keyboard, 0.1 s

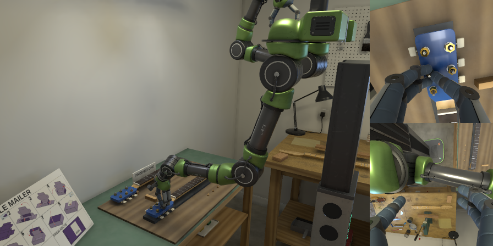R 471 -75 1444, 12 98 -13, -83 17 54, 90, tips 0 -54 146, 12 53 147, -12 53 147. L -100 743 1223, 0 100 1, -62 -1 78, 0, tips 0 7 144, 12 -7 146, -12 -4 146. Base. Camera 1672, 0 27 96, 100 -1 0

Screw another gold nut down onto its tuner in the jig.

L> e12
